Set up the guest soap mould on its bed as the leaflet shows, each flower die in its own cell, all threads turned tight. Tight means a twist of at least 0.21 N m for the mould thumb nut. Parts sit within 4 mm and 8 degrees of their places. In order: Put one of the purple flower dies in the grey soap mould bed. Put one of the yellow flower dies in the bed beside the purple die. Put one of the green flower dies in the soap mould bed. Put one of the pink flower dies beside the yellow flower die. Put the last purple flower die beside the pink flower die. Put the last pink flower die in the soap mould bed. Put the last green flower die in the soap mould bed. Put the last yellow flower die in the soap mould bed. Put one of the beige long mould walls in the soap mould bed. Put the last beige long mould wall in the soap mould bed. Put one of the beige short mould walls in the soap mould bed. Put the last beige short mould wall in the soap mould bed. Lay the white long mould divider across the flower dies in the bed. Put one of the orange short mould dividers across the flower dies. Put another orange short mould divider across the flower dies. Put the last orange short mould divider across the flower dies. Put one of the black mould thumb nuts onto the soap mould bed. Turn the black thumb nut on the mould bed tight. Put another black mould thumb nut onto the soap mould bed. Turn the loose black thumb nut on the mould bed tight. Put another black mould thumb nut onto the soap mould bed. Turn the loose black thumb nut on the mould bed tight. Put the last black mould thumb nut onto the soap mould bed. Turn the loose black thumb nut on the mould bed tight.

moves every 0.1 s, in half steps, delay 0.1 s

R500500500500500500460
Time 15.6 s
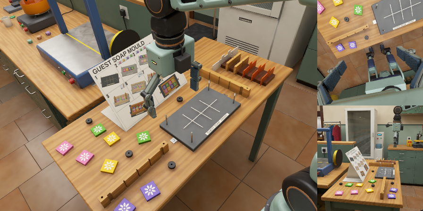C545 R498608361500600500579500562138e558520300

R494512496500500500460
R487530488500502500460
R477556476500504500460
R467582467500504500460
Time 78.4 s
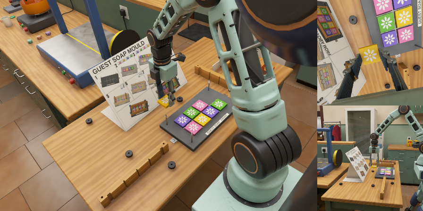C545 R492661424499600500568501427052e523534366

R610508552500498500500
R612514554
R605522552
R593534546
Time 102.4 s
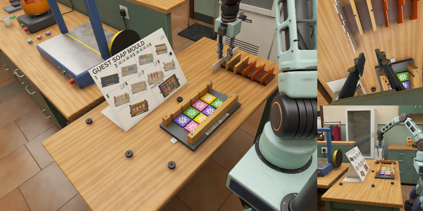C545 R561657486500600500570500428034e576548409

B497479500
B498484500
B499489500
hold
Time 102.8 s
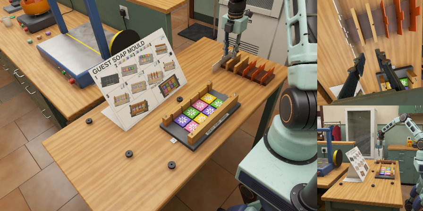C545 R568657491500600500570500428034e583548415

hold
hold
hold
hold
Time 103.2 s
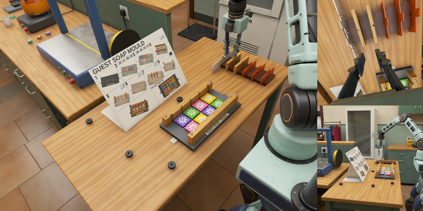C545 R569657492500600500570500428034e584548415

R508504512500500500496
R516508526
R528514543
R533518552
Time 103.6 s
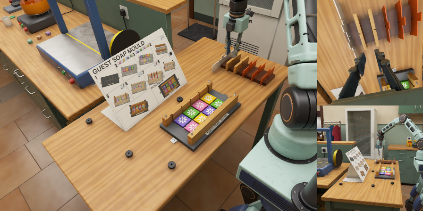C545 R571658496500600500570500428030e585550417

R536524553
R532526548
R520526533
R510524516
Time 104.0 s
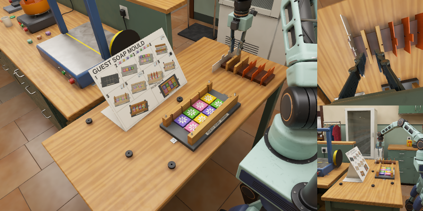C545 R578663506500600500570500428030e587561425

R505514507
R501504502
hold
hold
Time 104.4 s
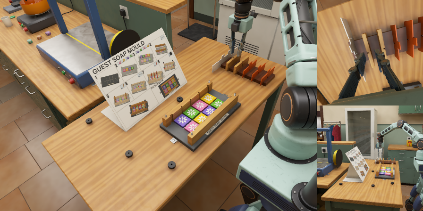C545 R580666508500600500570500428030e588564427

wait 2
R498500501
hold
R498500501
hold
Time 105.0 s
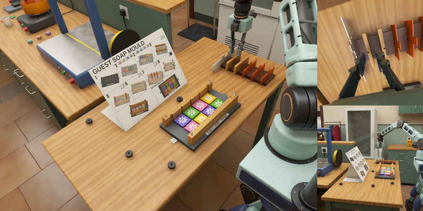C545 R579666508500600500570500428030e587564427

hold
R499516503
R497532503
R497544503
R497548503
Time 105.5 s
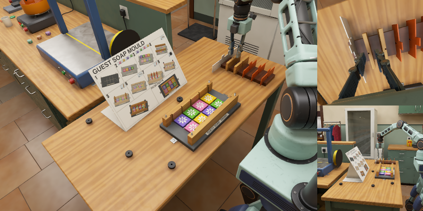C545 R579669508500600500570500428030e587566428

R498542501
R500532500
R502518499
R502510499500500500471
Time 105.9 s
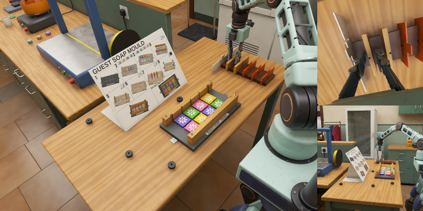C545 R578677509500600500570500428030e586570431

R500506500
hold
hold
R500500500
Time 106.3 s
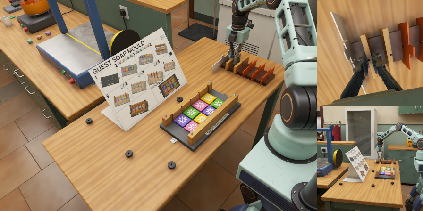C545 R578680509500600500570500428012e586571431

hold
hold
R500480500
R499458496500498500500
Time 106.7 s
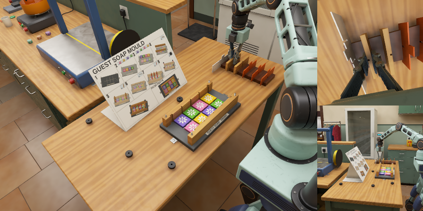C545 R578680509500600500570500428011e587571431

R495434485500484500500e512460479
R488420472500468500500
R478418449500454500500
R464432422498444501500
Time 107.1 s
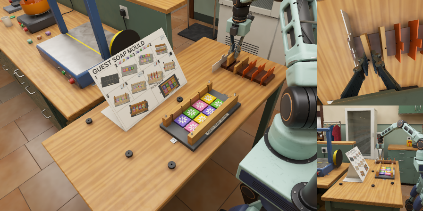C545 R577667506500600501578501437011e588562426

R456452405498440501500
R453468398498438501500
R452476394498438501500
R451478392497440499500
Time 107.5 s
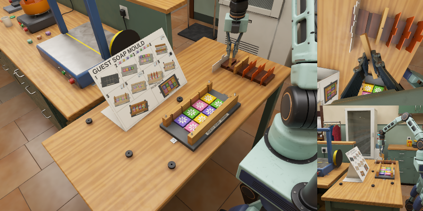C545 R569656489500600501596501472011e588545411

R452478394497440499500e501454438
R452480394498438501500
R452490394496440501500
R453502396496440501500
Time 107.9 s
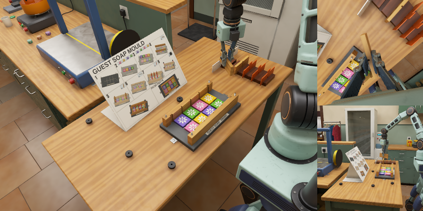C545 R557651463500600502597499524011e587533396

R459526415498446501500
R470544434498454501500
R480546462498466501500
R491538486498476501500
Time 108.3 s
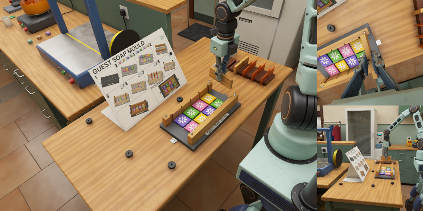C545 R548656443500600501579499561011e585529389

R499522496500488500500
hold
hold
hold
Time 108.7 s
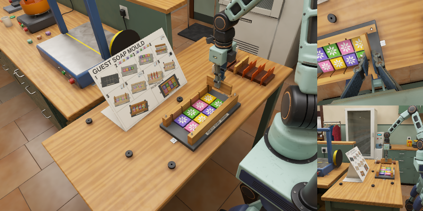C545 R547661442500600500572500570011e585531392

R500506500498500501500
R502512499497500503500
R502512499
R502508499
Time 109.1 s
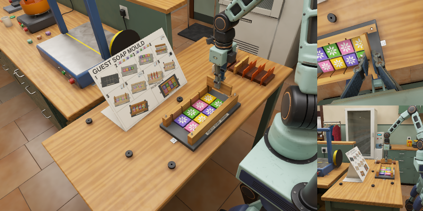C545 R547662441500600500572500570011e585531393

R500506500
R500508500
hold
hold
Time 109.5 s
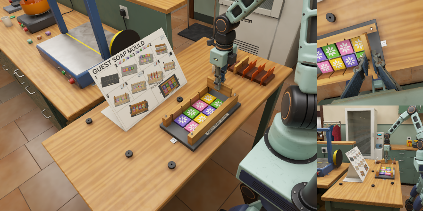C545 R547664441499600499572501570011e586532395

R503500501
hold
hold
R497500499
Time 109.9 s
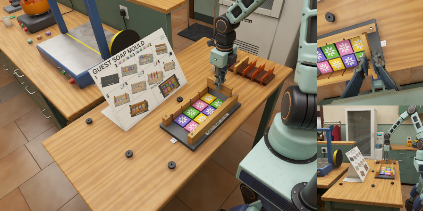C545 R547665442499600499572501570011e586532395

R497502499
R500506500
R500504500
hold
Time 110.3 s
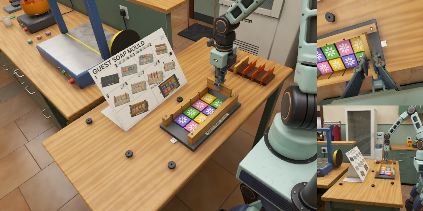C545 R547665441499600499572501570011e585532395

hold
R500518500
R501538502
R501546502
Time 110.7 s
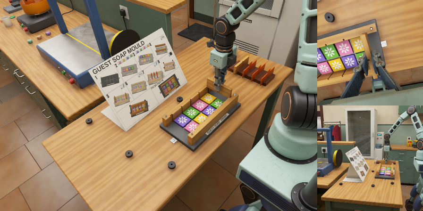C545 R547667441499600499572501570011e585533396

R503542501e498520530
R502532499e498516524
R502522499e496510514
R500510500e498506507
